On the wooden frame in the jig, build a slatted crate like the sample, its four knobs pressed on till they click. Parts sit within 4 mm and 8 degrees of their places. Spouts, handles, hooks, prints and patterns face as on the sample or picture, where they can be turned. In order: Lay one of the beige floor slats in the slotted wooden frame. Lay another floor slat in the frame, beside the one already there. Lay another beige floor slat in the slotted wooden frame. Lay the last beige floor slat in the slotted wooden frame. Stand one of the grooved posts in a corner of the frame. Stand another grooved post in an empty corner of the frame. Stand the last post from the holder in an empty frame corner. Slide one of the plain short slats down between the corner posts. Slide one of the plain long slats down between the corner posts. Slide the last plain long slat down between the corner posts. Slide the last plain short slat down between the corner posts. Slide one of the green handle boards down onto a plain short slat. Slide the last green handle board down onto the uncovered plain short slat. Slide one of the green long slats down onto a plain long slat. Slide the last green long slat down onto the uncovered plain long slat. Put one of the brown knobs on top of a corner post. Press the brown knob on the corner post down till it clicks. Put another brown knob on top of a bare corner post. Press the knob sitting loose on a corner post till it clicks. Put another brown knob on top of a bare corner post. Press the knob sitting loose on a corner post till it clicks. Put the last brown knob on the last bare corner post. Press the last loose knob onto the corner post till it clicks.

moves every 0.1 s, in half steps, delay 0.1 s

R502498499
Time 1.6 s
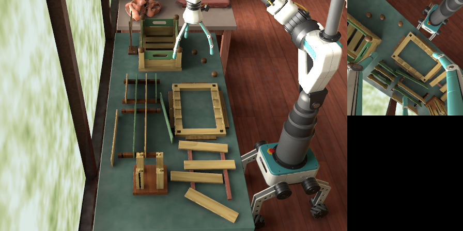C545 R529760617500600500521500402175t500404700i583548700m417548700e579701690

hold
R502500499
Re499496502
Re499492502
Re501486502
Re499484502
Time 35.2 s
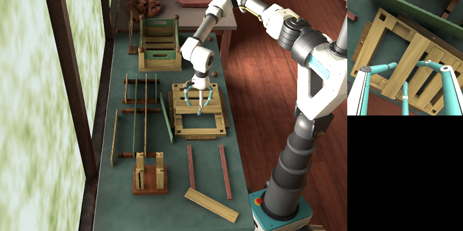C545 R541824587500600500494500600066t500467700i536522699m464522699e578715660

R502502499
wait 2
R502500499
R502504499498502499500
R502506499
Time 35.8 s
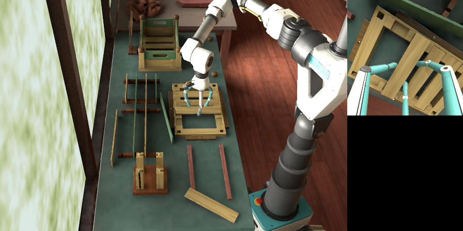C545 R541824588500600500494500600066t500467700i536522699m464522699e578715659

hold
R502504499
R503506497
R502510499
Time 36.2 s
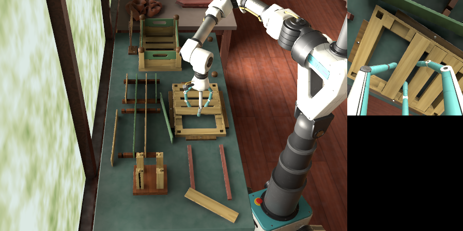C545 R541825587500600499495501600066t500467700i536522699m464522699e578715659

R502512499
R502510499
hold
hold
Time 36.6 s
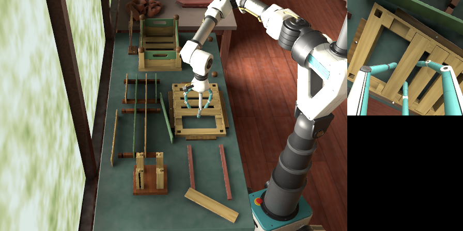C545 R541828587500600499495501600066t500467700i536522699m464522699e577715659

hold
R502498501t500502500i500499500m500499500
R501498504t500501500i500499500m500499500
Rt500499500i501500500m499500500
Rt500498500i502501500m498501500
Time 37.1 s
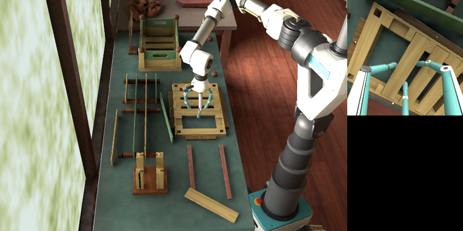C545 R541828588500600499495501600067t500466700i537522699m463522699e577716659

Rt500498500i503502500m497502500
Rt500498500i503502500m497502500
Rt500498500
R504496499i499500500m501500500
R502490499t500496499i498499500m502499500
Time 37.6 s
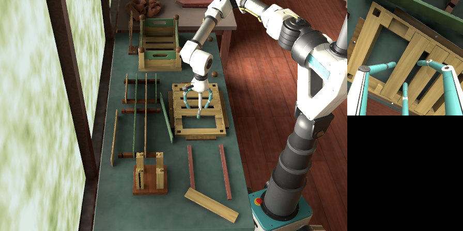C545 R541828588500600499495501600074t500462700i540524699m460523699e577716659

R502482499t500495499i497498500m503498500
R502468494i497498500
R503456490t500499500i498498500
R504452466500504500500m501499500
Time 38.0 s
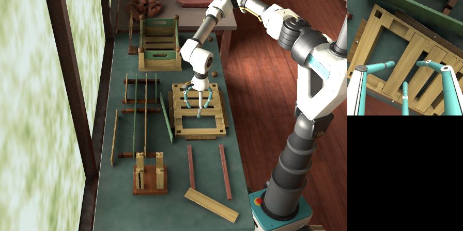C545 R541825588500600499495501600073t500458699i537522699m463522699e578715660

R507456427499510502500
R511464386499514502500e411482442
R513474360501518502500
R514480348501518502500
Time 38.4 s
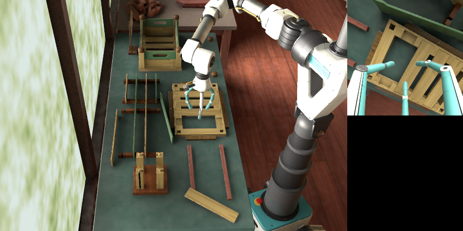C545 R542818576500600499500501600071t500458699i536521699m463521699e572714656

R518486343501520502500
R518490341499520502500e385492361
R518492341499520502500e395492354
R516494340499520504500
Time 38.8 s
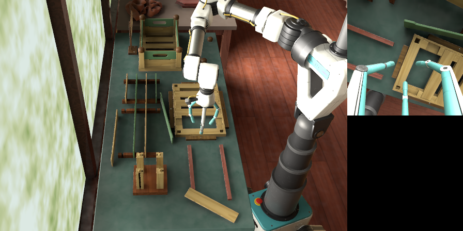C545 R544816550498600500511500599071t500458699i536521699m463521699e550711635

R518496341499520504500
R518496341499520504500
R518498343499520504500
R516498340501520504500e463512337
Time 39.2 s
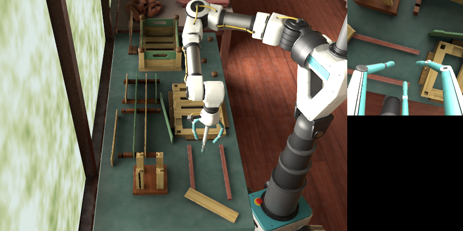C545 R546816520496600501524500597071t500458699i536521699m463521699e533712600

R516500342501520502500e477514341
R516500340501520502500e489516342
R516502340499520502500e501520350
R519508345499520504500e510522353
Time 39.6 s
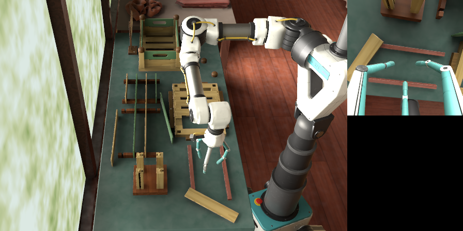C545 R548816497495600503534499594071t500458699i536521699m463521699e530713579

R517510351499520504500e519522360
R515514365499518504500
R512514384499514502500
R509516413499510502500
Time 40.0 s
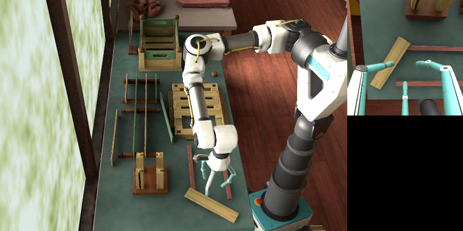C545 R550819470494600504545499589071t500458699i536521699m463521699e534718549

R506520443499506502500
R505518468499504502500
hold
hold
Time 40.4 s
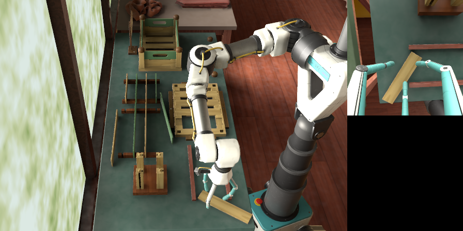C545 R551822462494600504548499588071t500458699i536521699m463521699e537721542

hold
hold
R517498499498500499500
R532496499497500497500
R554496500493502494500
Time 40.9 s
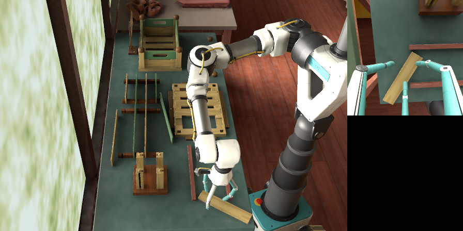C545 R552822462494600503548500588071t500458699i536521699m464521699e536721542

R566498501494502492500
R560504501494502492500
R546508499495502494500
R525508499
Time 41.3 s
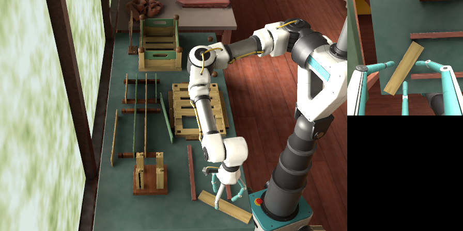C545 R561822462497600500549501587071t500458699i536521699m463521699e536722543

hold
hold
hold
R502508499
R502518499
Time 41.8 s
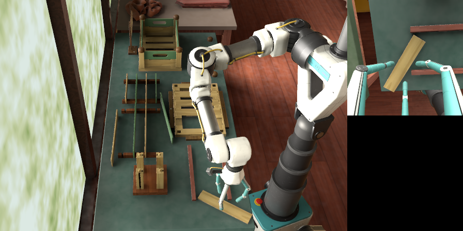C545 R564823462499600499550502587071t500458699i536521699m464521699e536723543

R502528499
R502532499
R502530499
R502522499
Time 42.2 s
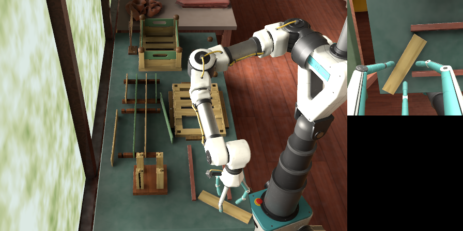C545 R564827462499600499550501587071t500458699i536521699m464521699e537726542

R502512499
hold
hold
hold
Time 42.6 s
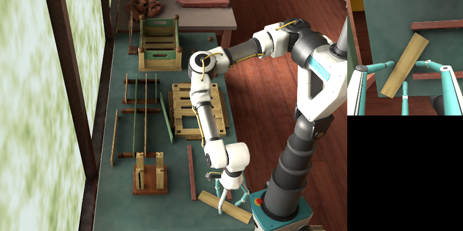C545 R564830462499600499550501587071t500458699i536521699m464521699e537728542

Rt500505500
hold
Rt500505500
Rt500504500
Rt500504500
Rt500504500
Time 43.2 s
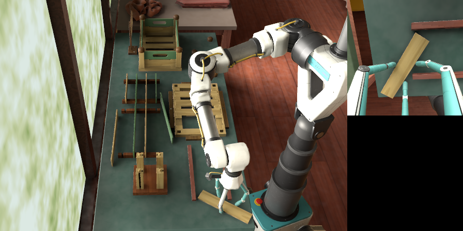C545 R564830462499600499550501587066t500465700i536521699m464521699e537728542

Rt500504500
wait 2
R502496501t500502500
R502490499
R502482499500500500500
R502472501
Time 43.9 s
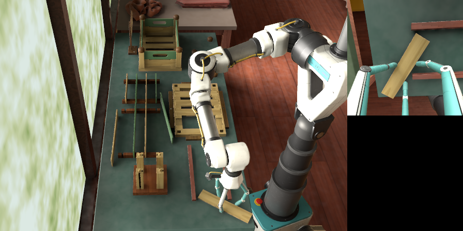C545 R563829462499600499550501587066t500467700i536522699m464522699e537727542

R500466513500498500500
R495460532500496500500
R492466548500492500500
R495478538
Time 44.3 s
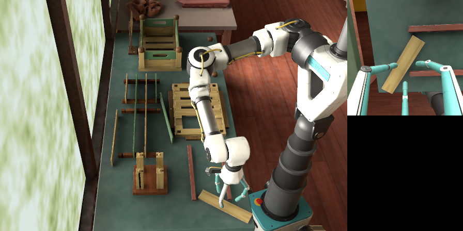C545 R563824465499600499548502587064t500468700i536521699m464521699e536724545

hold
hold
R502500499
R502498499t500494500i496498500m504498500
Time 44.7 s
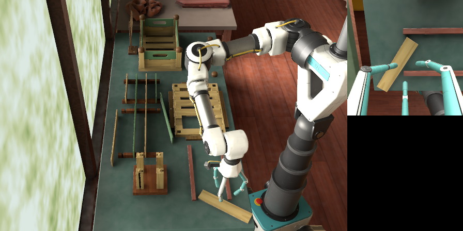C545 R562822469499600498546502589064t500468700i536521699m464521699e534722549

R503500497t500490500i500499500m500499500
R505502491500502500500i501500500m499500500
R508506481i502501500m498501500
R510512474499504502500
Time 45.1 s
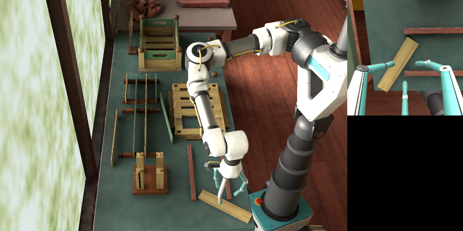C545 R563823468500600499547501588070t500459700i536520699m464520699e535723548

R511516470499504502500
R510518472499506502500
R508518479
R506516487
